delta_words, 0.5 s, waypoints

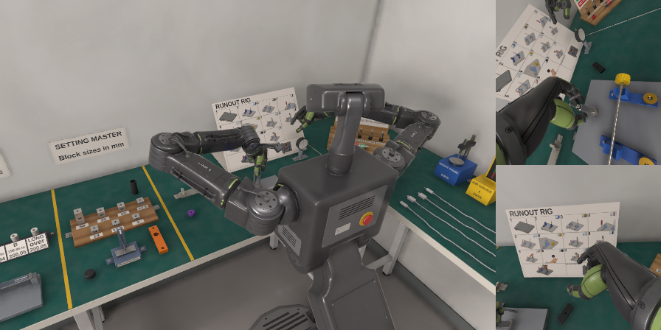R 216 680 1279, -63 76 -15, -24 0 97, 33, tips 15 14 124, 15 80 126, 6 43 74, -10 40 66, -21 39 59. L 62 772 1085, 0 100 -1, -33 -1 -94, 22, tips 15 -28 125, 24 -65 125, 7 -65 125, -10 -41 66, -22 -40 58. Base. Camera 882, 1 57 82, 100 -2 0

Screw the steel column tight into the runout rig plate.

R right 0 tipaway 0 open 1t500500500i500500500m500500500r500501500l500500500 L away 1 ccw 47t500501500i500500500m500500500r500500500l500500500 B500500500
